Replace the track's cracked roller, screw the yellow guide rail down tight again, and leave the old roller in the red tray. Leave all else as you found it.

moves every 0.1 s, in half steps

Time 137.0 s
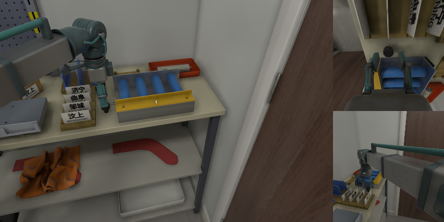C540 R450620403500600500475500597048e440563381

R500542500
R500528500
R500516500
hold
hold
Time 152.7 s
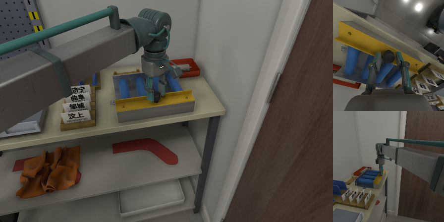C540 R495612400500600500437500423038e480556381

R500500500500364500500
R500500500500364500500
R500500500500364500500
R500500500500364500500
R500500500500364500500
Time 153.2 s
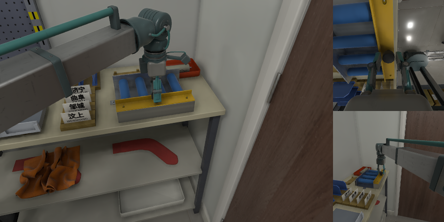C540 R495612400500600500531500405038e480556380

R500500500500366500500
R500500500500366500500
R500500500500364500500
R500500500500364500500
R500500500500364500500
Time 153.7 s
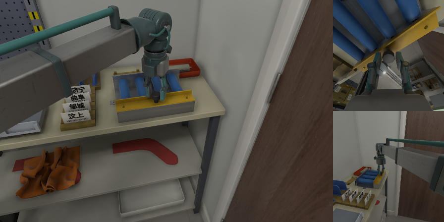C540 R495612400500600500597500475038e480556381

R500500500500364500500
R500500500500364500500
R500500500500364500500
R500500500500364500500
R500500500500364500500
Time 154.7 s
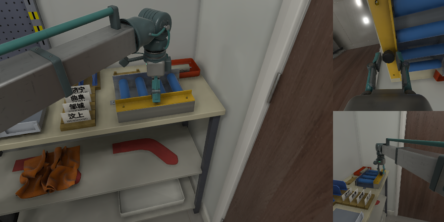C540 R495612400500600500481500598038e480556381

R500500500500406500500
R500500500500452500500
R500500500500522500500
R500500500500580500500
R500500500500618500500
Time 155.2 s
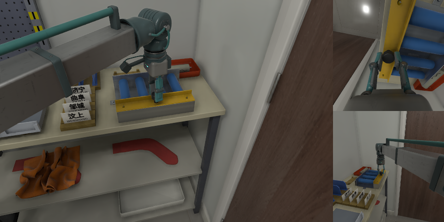C540 R495612400500600500461500592030e480556381

R500500500500630500492
R500500500500634500500
R500500500500636500500
R500500500500636500500
R500500500500636500500
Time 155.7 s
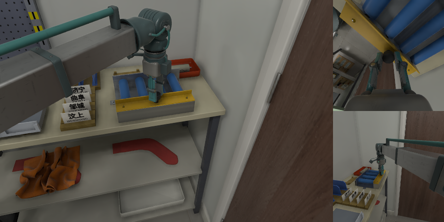C540 R495612400500600500555500584030e480556381

R500500500500636500500
R500500500500636500500
R500500500500636500500
R500500500500636500500
R500500500500636500500
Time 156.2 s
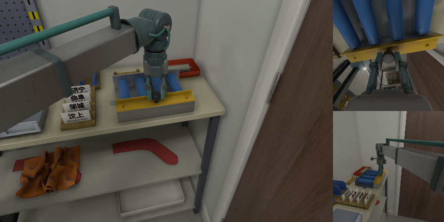C540 R495612401500600500600500499030e480556381

R500502500500636500500
R500502500500636500500
R500502500500636500500
R500502500500636500500
R500502500500636500500
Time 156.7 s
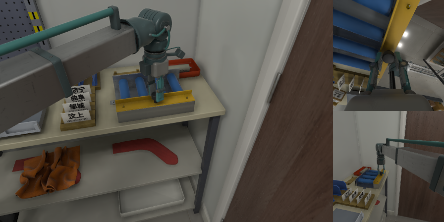C540 R495612400500600500553500415030e480556381

R500502500498636501500
R500502500498636501500
R500502500498636501500
R500502500500636500500
R500502500500636500500
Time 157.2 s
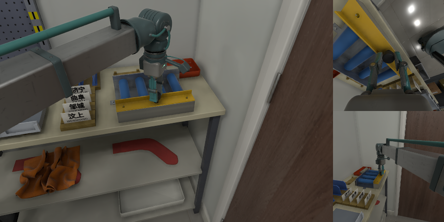C540 R495612400500600500466500406030e480556380

R500502500498634501500
R500502500498634501500
R500502500498636501500
R500502500498636501500
R500502500498630501500
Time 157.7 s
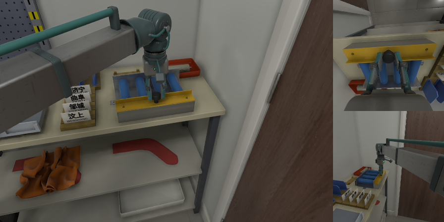C540 R495612400500600500401500488030e480556380

R500502500498596501500
R500502500498556501510
R500502500498522501508
hold
hold
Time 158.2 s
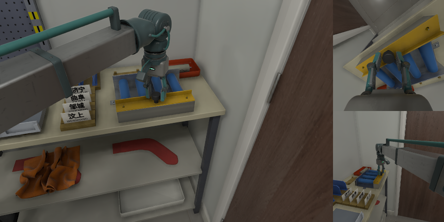C540 R495612400500600500405500531038e480556381

hold
hold
R500500500500456500500
R500500500500412500500
R500500500500378500500
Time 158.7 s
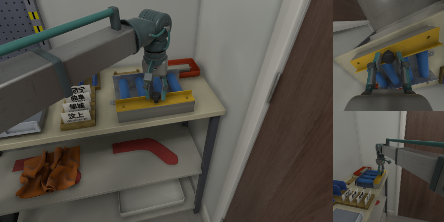C540 R495612400500600500400500501038e480556381

R500500500501368502500
R500500500501366502500
R500500500501364502500
R500500500502364499500
R500500500502364499500
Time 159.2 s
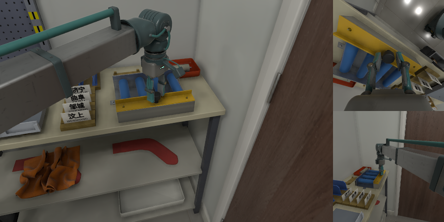C540 R495612400500600500444500417038e481556381

R500500500500364500500
R500500500500364500500
R500500500500364500500
R500500500500364500500
R500500500500364500500
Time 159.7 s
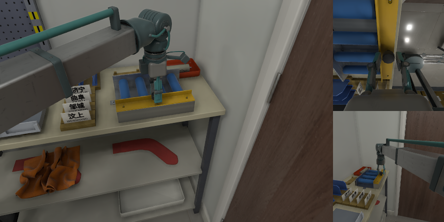C540 R495612400500600500540500409038e480556380

R500500500500364500500
R500500500500364500500
R500500500500364500500
R500500500500366500500
R500500500500366500500
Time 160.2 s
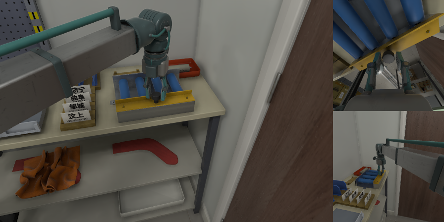C540 R495612400500600500599500485038e480556381

R500500500500364500500
R500500500500364500500
R500500500500364500500
R500500500500364500500
R500500500500364500500
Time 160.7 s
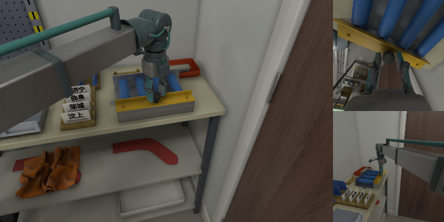C540 R495612400500600500566500575038e480556381

R500500500500364500500
R500500500501364502500
R500500500501364502500
R500500500501364502500
R500500500502372499487
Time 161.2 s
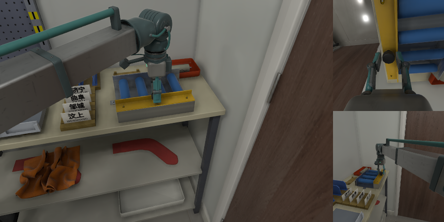C540 R495612400499600500472500596038e481556381

R500500500502406499500
R500500500500452500500
R500500500500522500500
R500500500500580500500
R500500500500618500500
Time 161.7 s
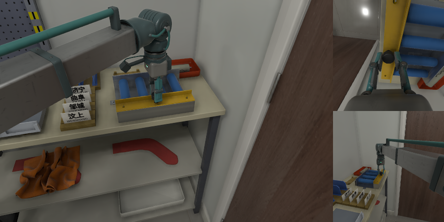C540 R495612400500600500469500595030e480556381

R500500500500632500493
R500500500500634500504
R500500500500634500500
R500500500500636500500
R500500500500636500500
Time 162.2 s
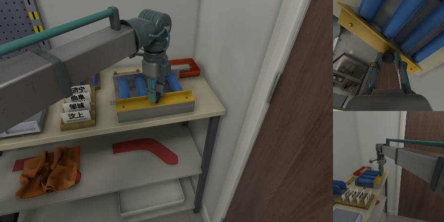C540 R495612400500600500554500584030e480556380

R500500500500636500500
R500500500498636501500
R500500500498636501500
R500500500500636500500
R500500500500636500500
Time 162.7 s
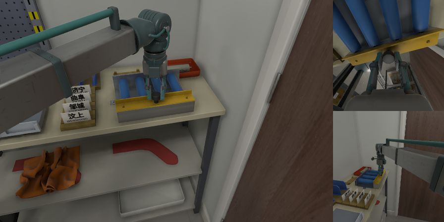C540 R495612401500600500599500489030e480556381

R500500500500636500500
R500500500500636500500
R500500500500636500500
R500500500500636500500
R500500500500636500500
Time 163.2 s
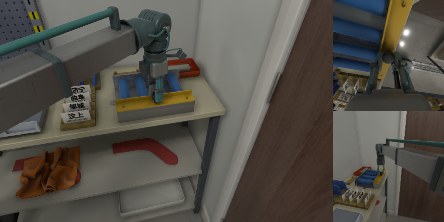C540 R495612401500600500553500415030e480556381

R500500500500636500500
R500500500500636500500
R500500500500636500500
R500500500500636500500
R500500500500636500500
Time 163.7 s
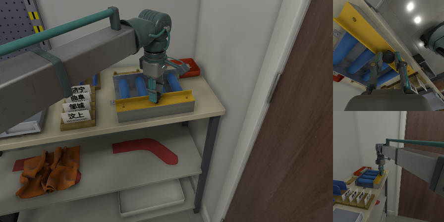C540 R495612400500600500448500415030e480556381

R500500500500636500500
R500500500500636500500
R500500500500636500500
R500500500500636500500
R500500500500628500500
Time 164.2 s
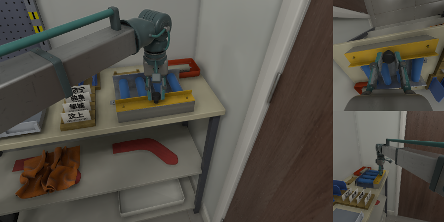C540 R495613400500600500400500498030e480556381

R500500500500594500500
R500500500500556500510
R500500500500524500508
hold
hold
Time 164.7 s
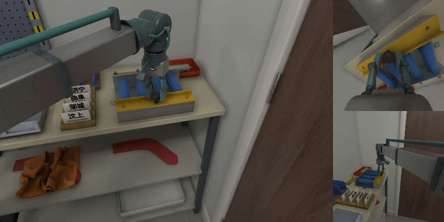C540 R495613400500600500405500532038e480556381

hold
hold
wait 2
R500500500500454500500
R500500500500408500500
R500500500500372500500
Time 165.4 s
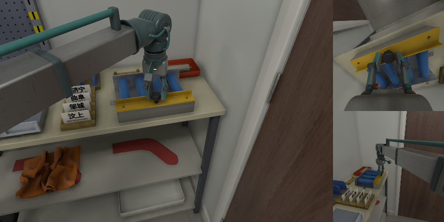C540 R495613400500600500400500501038e480556381

R500500500500362500500
R500500500500360500500
R500500500500360500500
R500500500500360500500
R500500500500360500500
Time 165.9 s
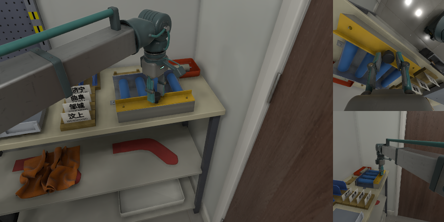C540 R495613400500600500448500414038e480556381

R500500500500360500500
R500500500500360500500
R500500500500360500500
R500500500500360500500
R500500500500360500500
